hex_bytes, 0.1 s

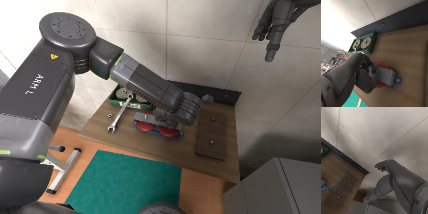R 247 150 341, 0 100 0, 24 0 97, 96, tips 15 -12 123, 21 106 124, 4 106 125, -13 107 122, -28 104 102. L 23 470 346, -1 100 0, 47 0 -88, 5, tips 19 -33 106, 18 -60 107, 6 -45 63, -10 -42 56, -22 -42 51. Base. Head 14 46. Camera 1413, -2 73 68, 100 2 0

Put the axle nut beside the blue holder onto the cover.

8008008008008008000008008008008008008008008008008008008008008008008008008007FC7FDAC1FFF800800800800800800800800800800800800800800800800800800800800
